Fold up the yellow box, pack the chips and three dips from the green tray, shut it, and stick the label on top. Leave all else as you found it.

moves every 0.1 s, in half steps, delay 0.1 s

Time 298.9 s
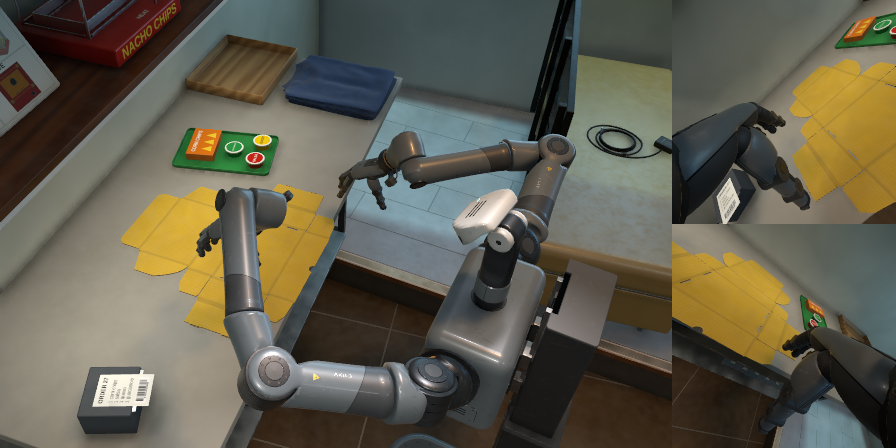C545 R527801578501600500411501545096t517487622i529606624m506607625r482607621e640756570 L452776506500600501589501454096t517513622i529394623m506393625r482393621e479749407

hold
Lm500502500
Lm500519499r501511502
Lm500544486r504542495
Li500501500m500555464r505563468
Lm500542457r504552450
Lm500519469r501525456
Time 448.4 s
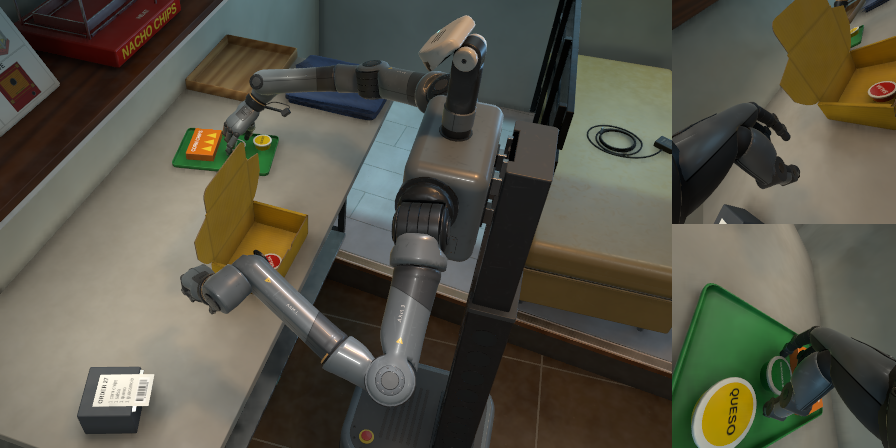C545 R434825666473594522436500423048t517502624i527590625m506544575r487540567e535749640 L438793488489598514560517422024t517482624i526426625m506456575r487459567e534769420

hold
Rt500501500i500498500
Rt500503500i500496500
hold
Rt500503500i500496500
Rt500503500i500496500
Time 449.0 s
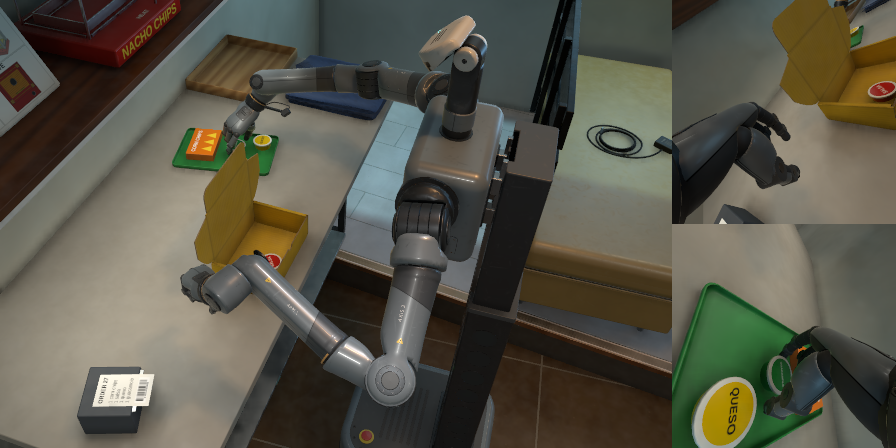C545 R434825666473594522436500423044t517505624i527586625m506544575r487540567e534749640 L438793487489598514560517422024t517482624i526426625m506456575r487459567e534769420

Ri500496500
Rt500503500i500496500
Ri500495500
hold
Rt500502500i500495500
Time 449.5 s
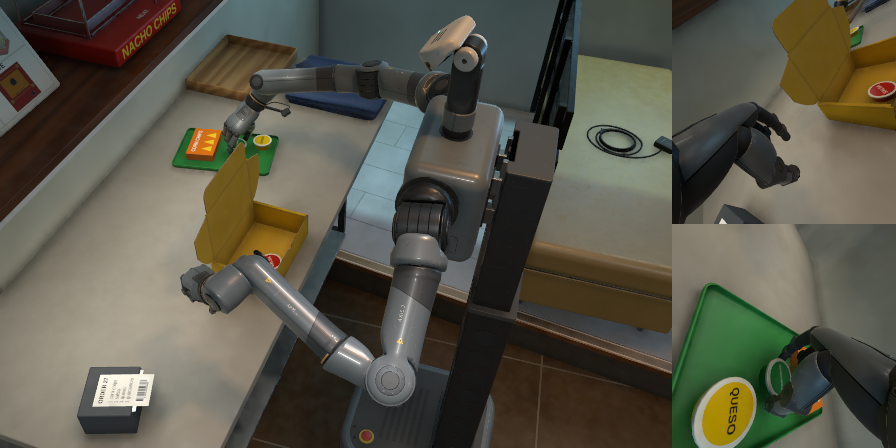C545 R434825666473594522436500423037t517508624i527580625m506544575r487540567e534749640 L438793487489598514560517422024t517482624i526426625m506456575r487459567e534769420

Rt500499500i500498500
Rt500504500i500495499m500500498r500500499
Rt500507500i500493499m500500497r500500497
hold
Rt500509499i499493499m500500497r500500497
Rm500500497r500500497
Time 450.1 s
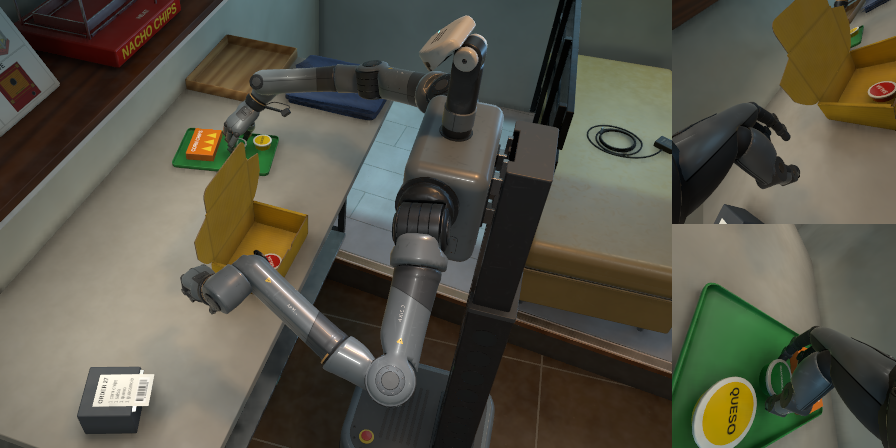C545 R434825666473594522436500423035t517509624i526577625m506544572r487540564e534749640 L438793487489598514560517422024t517482624i526426625m506456575r487459567e534769420

Ri499493499m500500497r500500497
Rt501508500m500500497r500500497
Rt502508500m500500497r500500497
hold
R502500499m500500497r500501498
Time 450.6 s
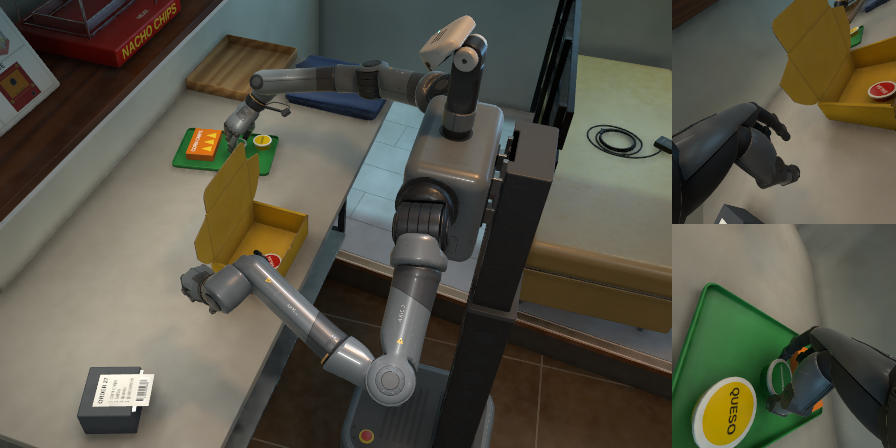C545 R434825666473594522436500423034t516510623i526577625m506544568r487540560e534749640 L438793487489598514560517422024t517482624i526426625m506456575r487459567e534769420

hold
R502498499
Rm500501498r500501499
hold
R500484500
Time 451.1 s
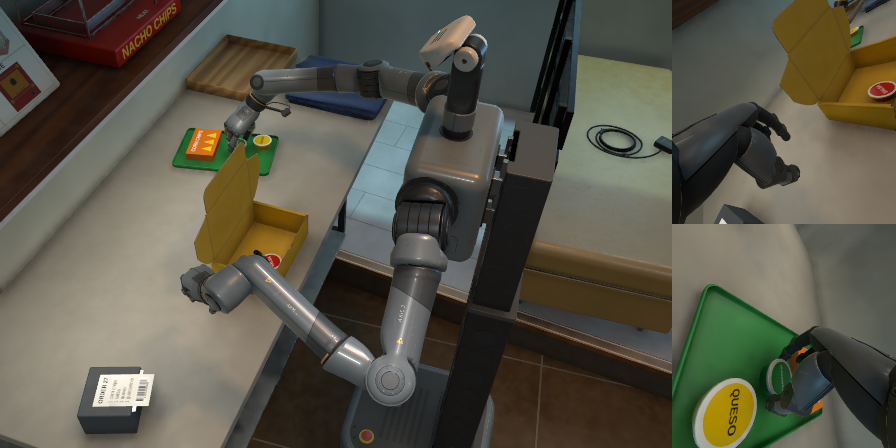C545 R434825666473594522436500423034t517509623i526577625m506544565r487542558e535749641 L438793487489598514560517422024t517482624i526426625m506456575r487459567e534769420

R500452500e517470523
R502422499500498500500
R505402496500494500500
R516410482500492500500
R535432462500492500500
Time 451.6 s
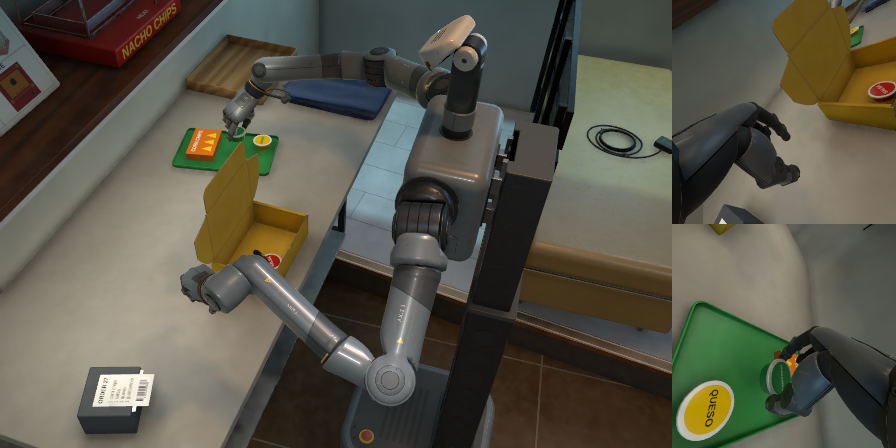C545 R434811665473594522437500422035t517509623i526577625m506545563r487542557e540741647 L438793488489598514560517422024t517482624i526426625m506456575r487459567e534769420

R558462439500492500500e581458543
R576484420499492498500e589458537
R587496406497492499500e586458529
R587500401498492501500
R589502401500490500500
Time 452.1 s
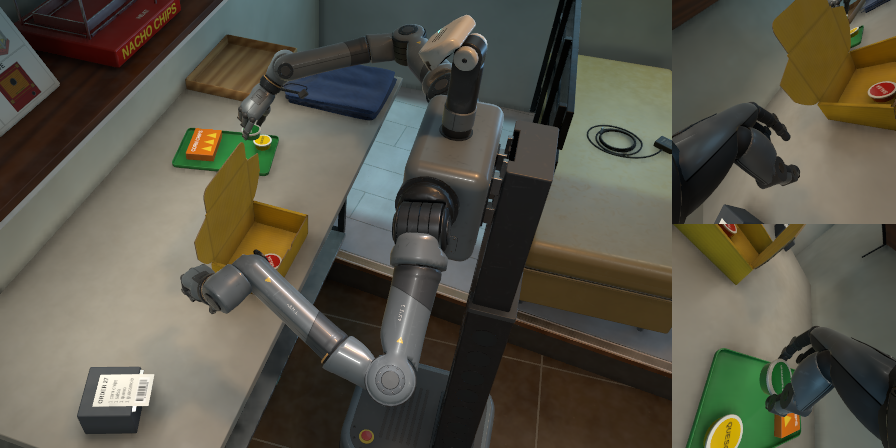C545 R450801649472594520443500418035t517509623i526577625m506545563r487542557e560730657 L438793488489598514560517422024t517482624i526426625m506456575r487459567e533769420

R587500401499490498500
R588502403497492499500
R587502401497492499500
R574502401499490498500
R548502397500490500500
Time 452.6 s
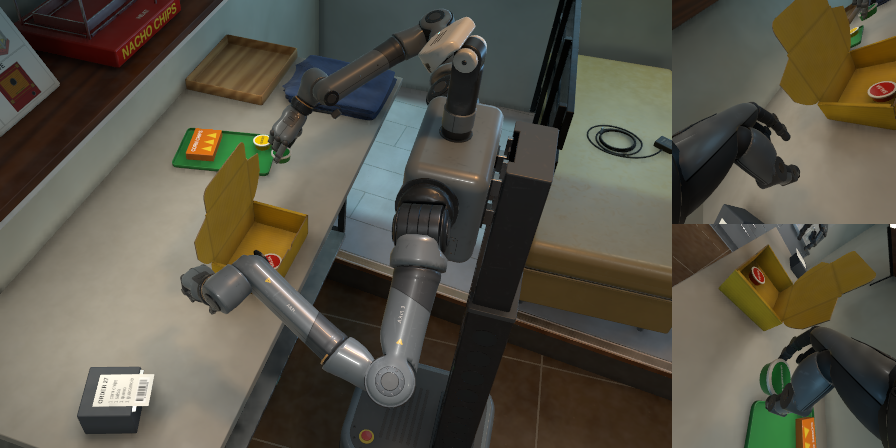C545 R474801623470594518449500414035t517509623i526577625m506545563r487542557e578721658 L438793487489598514560517422024t517482624i526426625m506456575r487459567e533770420

R513502393500490500500
R478504389497492499500
R452502388497492499500
R441502388500492500500e403568485
R436502388500492500500
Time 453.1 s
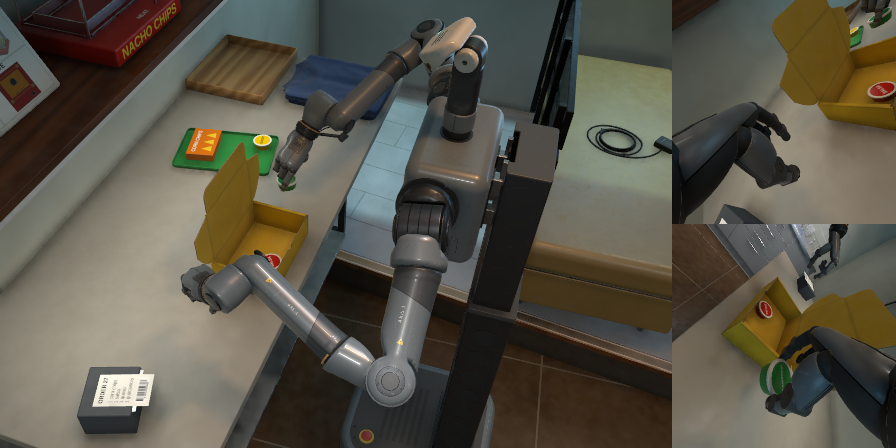C545 R475801594470594515456500410035t517509623i526577625m506545563r487542557e569731658 L438793488489598514560517422024t517482624i526426625m506456575r487459567e533770420

R437502386500492500500
R439502385500492500500
R437500386499492503500
R441508395499492503500
R451520410498494501500
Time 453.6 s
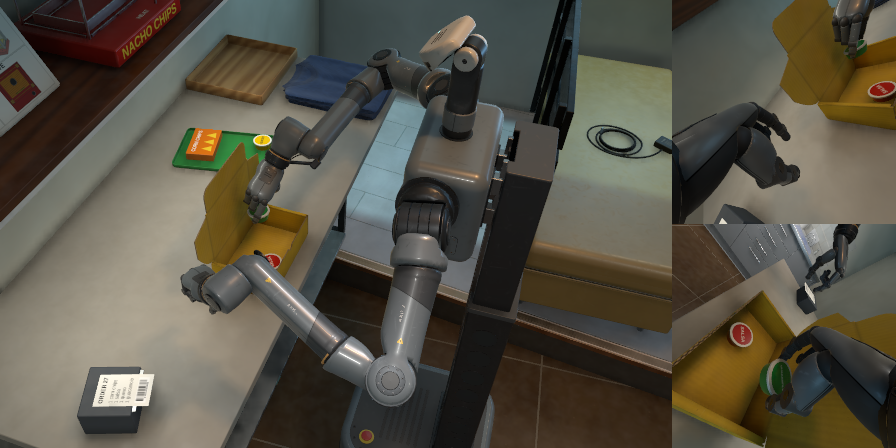C545 R458802564469594513463500407035t517509623i526577625m506545563r487542557e541746646 L438793487489598514560517422024t517482624i526426625m506456575r487459567e534769420

R466542439500496500500
R484568474
R497580497
R502576505e508532490
R502560505
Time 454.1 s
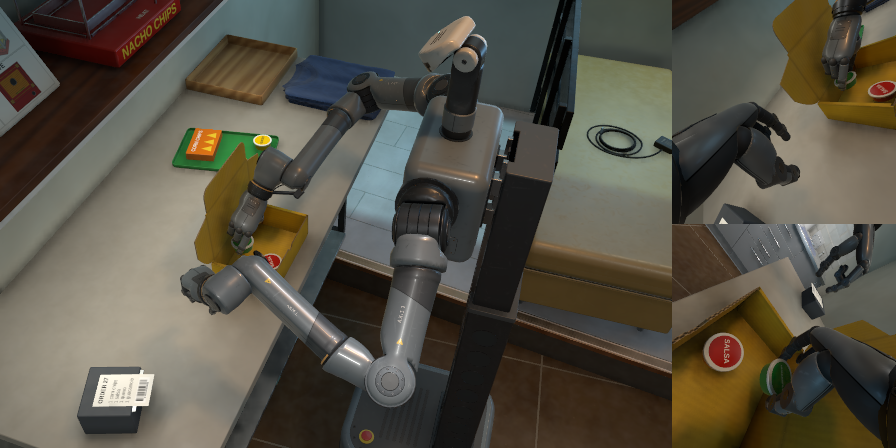C545 R451815549469594512466501406035t517510623i526577625m506545563r487542557e530756633 L438793487489598514560517422024t517482624i526426625m506456575r487459567e534769420

R501544502
R500528500
hold
hold
hold
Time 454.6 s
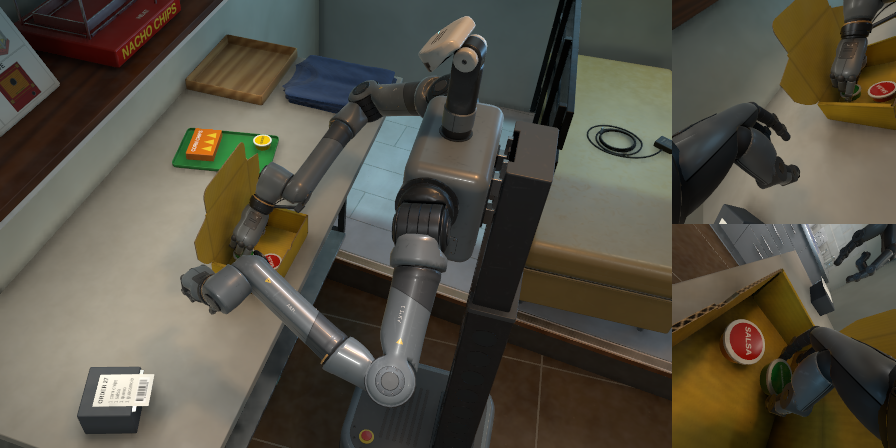C545 R451825550468594512466500406035t517510623i526577625m506545563r487542557e531760632 L438793487489598514560517422024t517482624i526426625m506456575r487459567e533769420

R500500500
Rt501504500i500496500
Rt500501500i500499500
R500500500t500499500i500501500
Rt500498500i500502500
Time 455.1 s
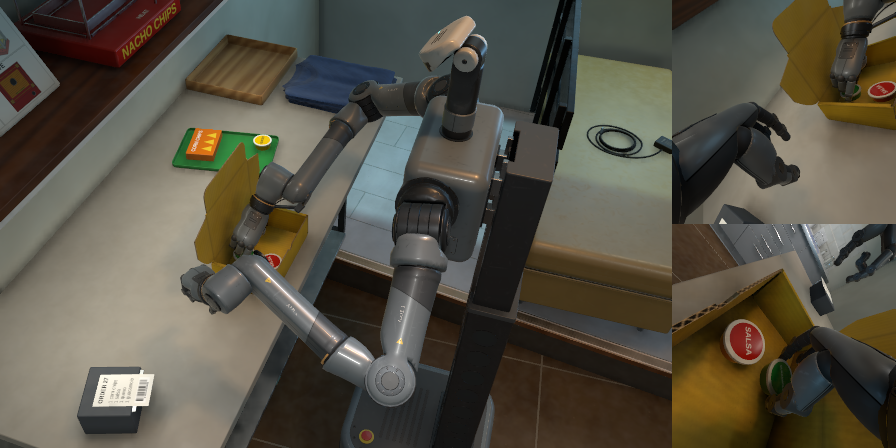C545 R451825550468594512466500406035t517509623i526577625m506545563r487542557e532760632 L438793487489598514560517422024t517482624i526426625m506456575r487459567e533769420

Rt500498500i500502500
Rt500497500i500503500
Rt500495500i501508500m500499504r500499503
Rt500497500m500500506r500498506
Rt500499500m500500506r500498506
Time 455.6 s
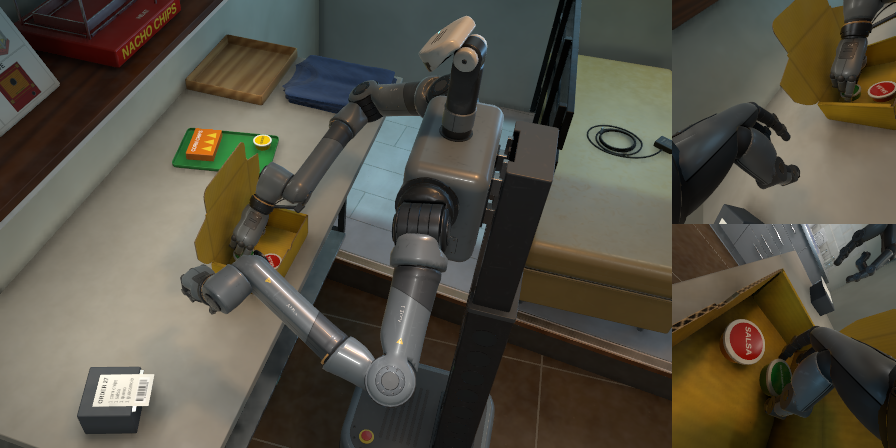C545 R451826550468594512466500406042t517505624i527582625m506545564r487542558e531760632 L438793487489598514560517422024t517482624i526426625m506456575r487459567e533769420

Rt500501500m500500506r500499506
Rm500500505r500500504
Rm500499504
hold
Rr500500501
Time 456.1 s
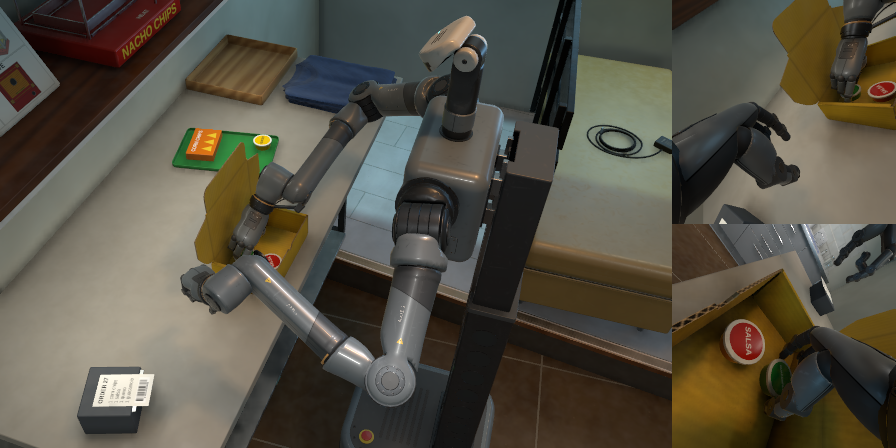C545 R451825550468594512466500406044t517505623i527587625m506544574r487540566e531760632 L438793487489598514560517422024t517482624i526426625m506456575r487459567e534769420

Rm500500501
R500484500t500498500i500503500
R502456499
R515432500498500495500
R537420499495500485500
R550420508493500479500
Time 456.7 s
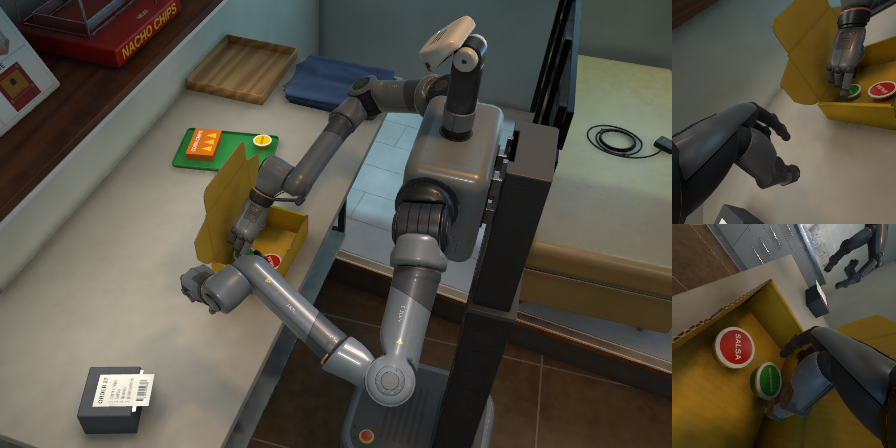C545 R452817550469595511465500406047t517503624i527590625m506544575r487540567e531756634 L438793487489598514560517422024t517482624i526426625m506456575r487459567e533769420

R555430525492504477500
R553450555492508482500
R548474590495514489500
R545492614497518493500e590458563
R546498622495518494500
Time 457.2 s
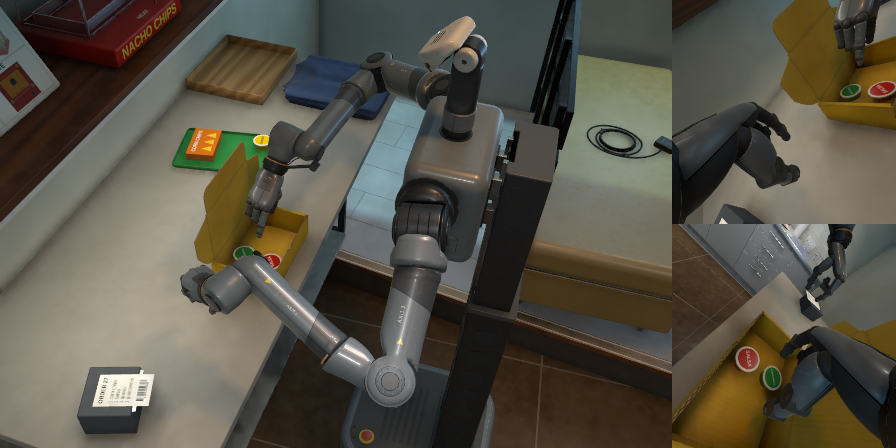C545 R466802560484599506460499408047t517503624i527590625m506544575r487540567e541745646 L438793487489598514560517422024t517482624i526426625m506456575r487459567e534769420

R544498623496518495500
R544500621498520495500
R541498620498520496500
R541498620498518496500
R528498621498518495500
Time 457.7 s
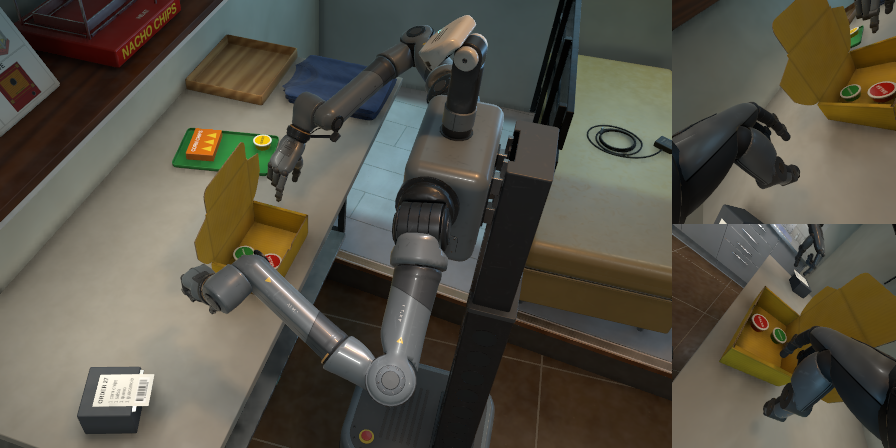C545 R477801593489599505444498417047t517503624i527590625m506544575r487540567e567731658 L438793488489598514560517422024t517482624i526426625m506456575r487459567e534769420

R508496619498518495500
R483498617498520495500
R462500616496520495500
R447500616496520495500e476510500
R442500614498518496500e462516499
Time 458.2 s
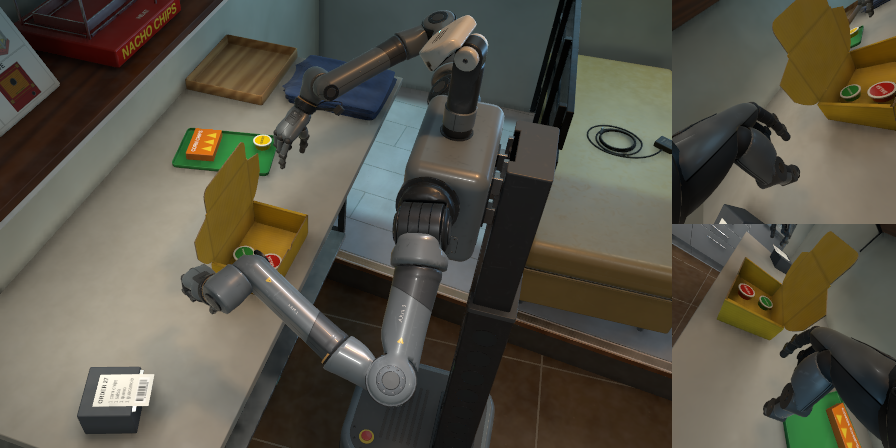C545 R478801625494600503431498428047t517503624i527590625m506544575r487540567e577723658 L438793487489598514560518422024t517482624i526426625m506456575r487459567e534769420

R443502611498518496500
R445506611498520496500
R449516606498518496500
R451530601499516498500
R454542593499516498500
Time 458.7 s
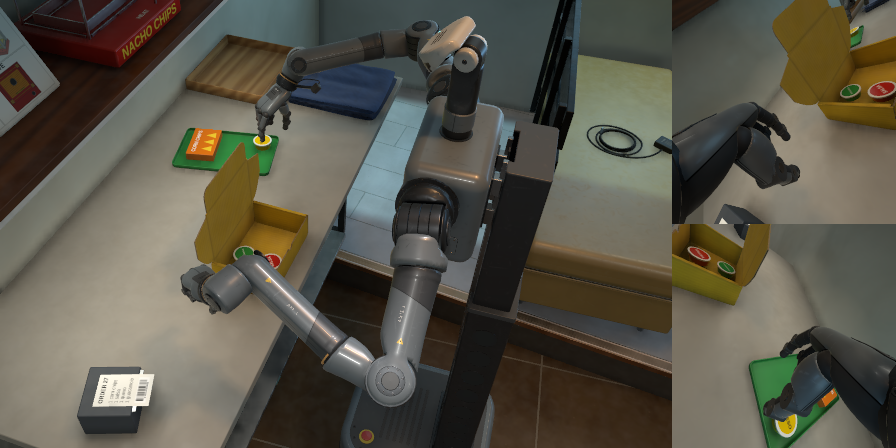C545 R463803654498600501420499441047t517503624i527590625m506544575r487540567e565730658 L438793487489598514560517422024t517482624i526426625m506456575r487459567e533769420

R454550589499516498500
R466542566501512497500
R484522532
R495504509503502501500
R503498501
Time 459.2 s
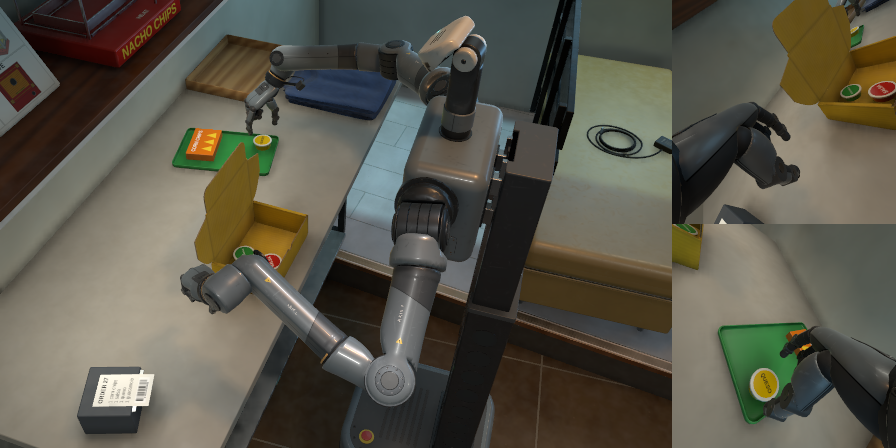C545 R453813673500600499414500449047t517503624i527590625m506544575r487540567e550741652 L438793488489598514560517422024t517482624i526426625m506456575r487459567e534769420

hold
R501514502
R500544500
R499562498
R501560497e476524485
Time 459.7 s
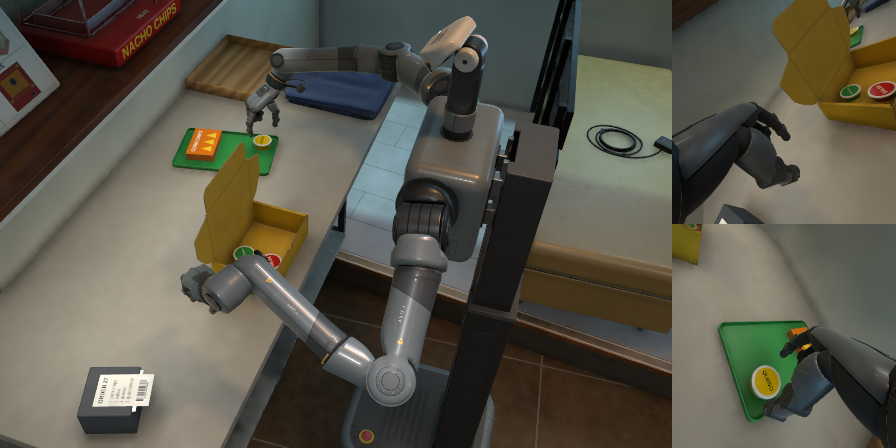C545 R453816673500600500413500450047t517503624i527590625m506544575r487540567e549743651 L438793487489598514560517422024t517482624i526426625m506456575r487459567e533769420

R502542499
hold
hold
R500498500
hold
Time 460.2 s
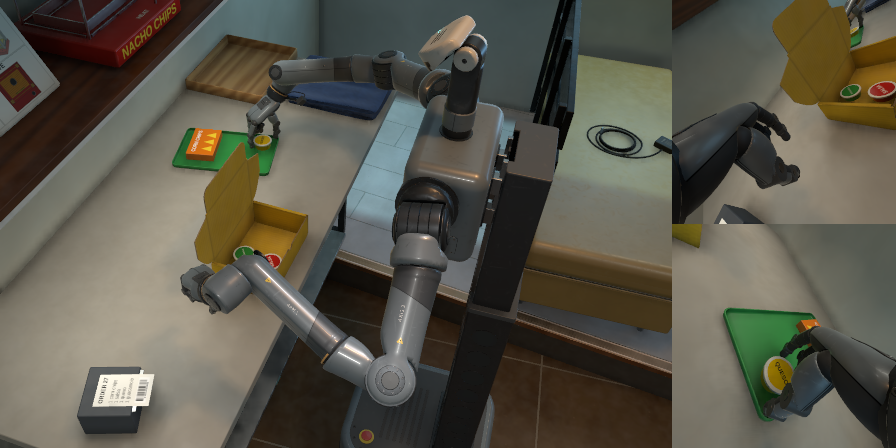C545 R454826673500600500414500450047t517503624i527590625m506544575r487540567e546746648 L438793487489598514560517422024t517482624i526426625m506456575r487459567e534769420

Rt500505500i499495500
hold
Ri499495500
R500500500t500504500i500495500
Ri500495500
Rt500503500i500495500
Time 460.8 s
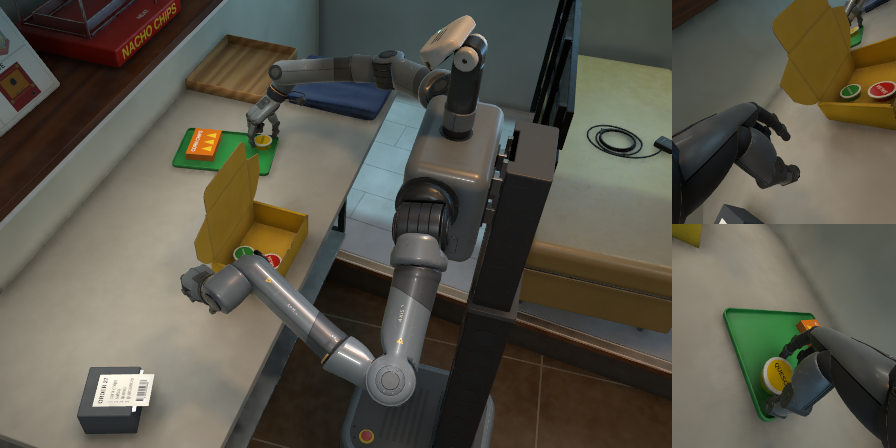C545 R453826673500600500414500450039t517508624i527584625m506544575r487540567e546746648 L438793487489598514560517422024t517482624i526426625m506456575r487459567e534769420

Rt500503500i500495500
Rt500499500i500499500
Rt500503500i500496500m500500499r500500499
Rt501507500i500493499m500500497r500500497
hold
Rt501509500i500492499m500500497r500500497
Rm500500497r500500497
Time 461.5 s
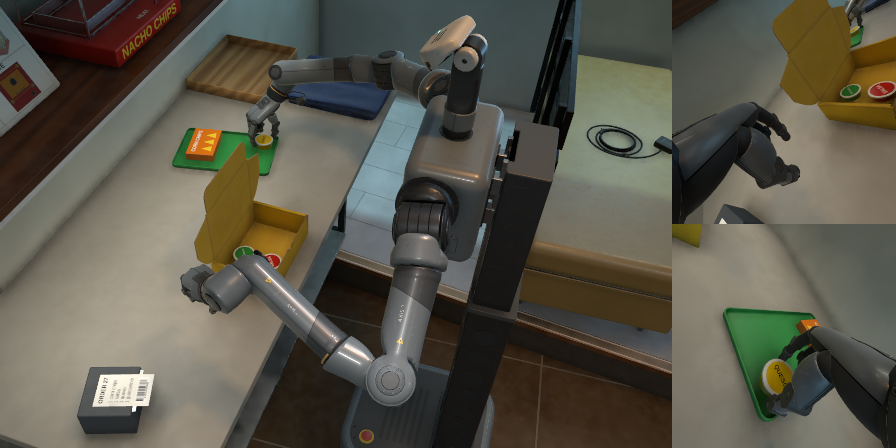C545 R453826673500600500414500450035t517510624i526579625m506544573r487540565e546746648 L438793487489598514560517422024t517482624i526426625m506456575r487459567e534769420

Rm500500497r500500497
Rm500500497r500500497
R500484500
R500454500500502500500m500500497r500500497
R500424500500506500500
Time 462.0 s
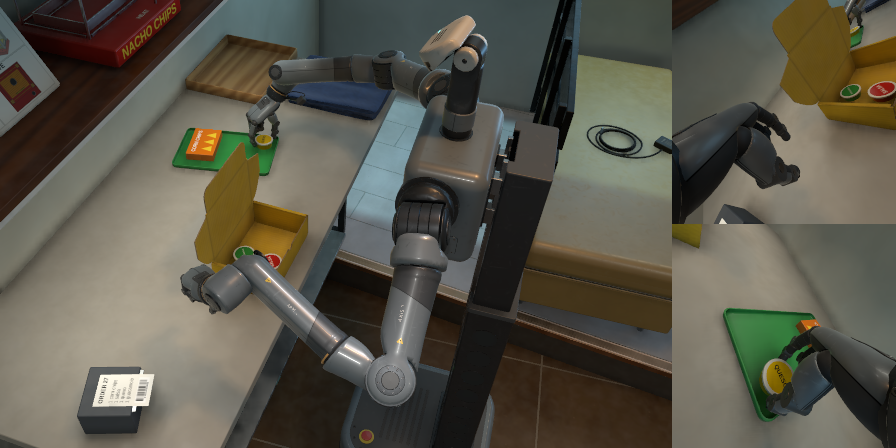C545 R453825673500600500414500450034t517510624i526579625m506544568r487540560e546746649 L438793488489598514560517422024t517482624i526426625m506456575r487459567e534769420

R503406497500512500500
R510410482500516500500m500500497r500501499
R519430460500518500500
R533456432498518501500e570442523
R547480409497518499500m500501499r500501499
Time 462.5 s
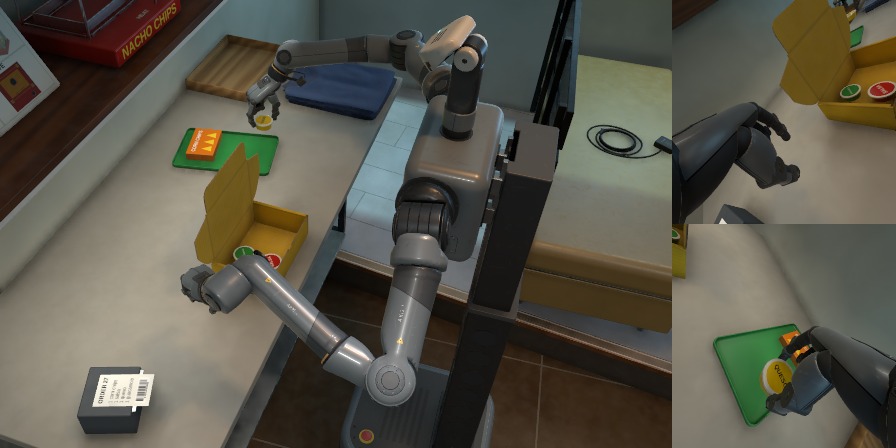C545 R455804669500600501408500460035t516510624i526579625m506544564r487541558e559733656 L438793487489598514560517422024t517482624i526426625m506456575r487459567e534769420

R554496392497518499500
R556500385498518501500
R555500383498518501500
R556500382497518499500
R555500383497518499500
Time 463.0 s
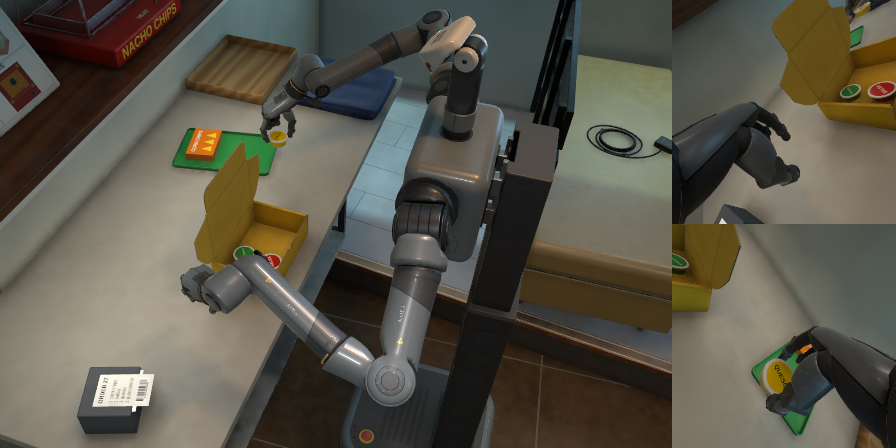C545 R469801642500600501403500476035t516510624i526579625m506545563r487542557e576722658 L438793487489598514560517422024t517482624i526426625m506456575r487459567e533769420

R552500387497518499500
R541502387500518500500
R525502386500518500500
R503502385498518501500
R479502385498520501500
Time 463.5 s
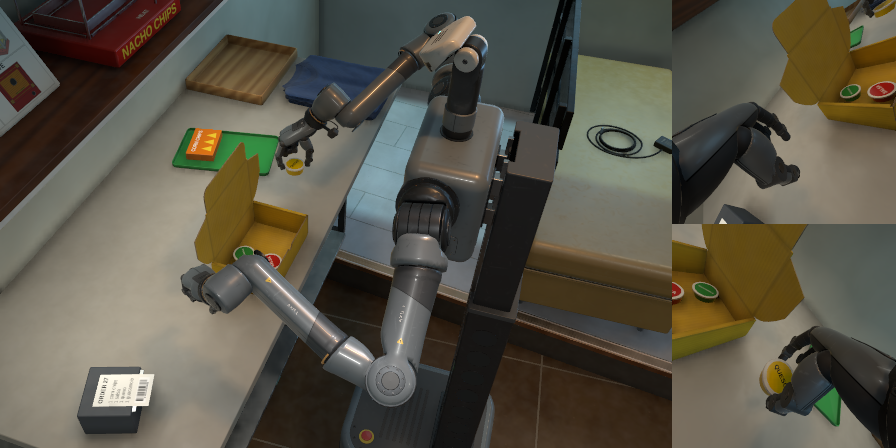C545 R481801612500600501400500493035t516510624i526579625m506545563r487542557e580726659 L438793487489598514560517422024t517482624i526426625m506456575r487459567e533769420

R463502385499520498500e396590479
R458502383499518498500e382584461
R457502381500518500500e378578443
R457502381500518500500e380570429
R457502381500518500500e385556416
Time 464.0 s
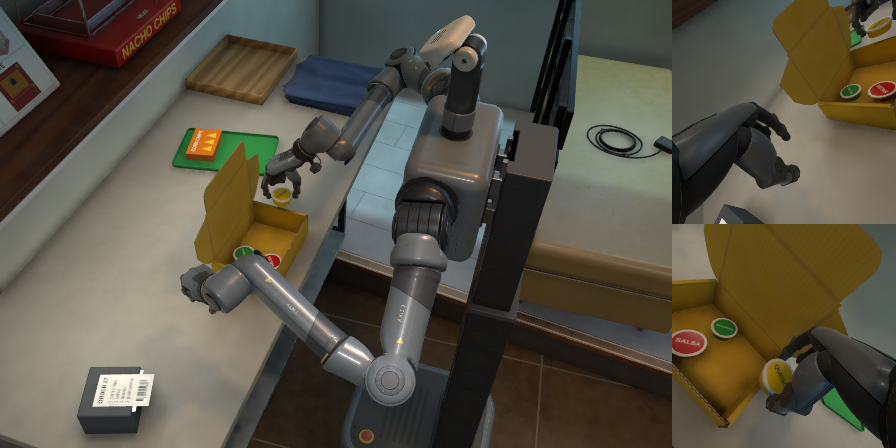C545 R473802580500600500401500511035t516510624i526579625m506545563r487542557e553749651 L438793488489598514560517422024t517482624i526426625m506456575r487459567e534769420

R460502382500518500500e394544405
R460502382501518502500e404534394
R457502381501518502500e414526387
R463510394500516500500e433518394
R472526414498512501500e456516412
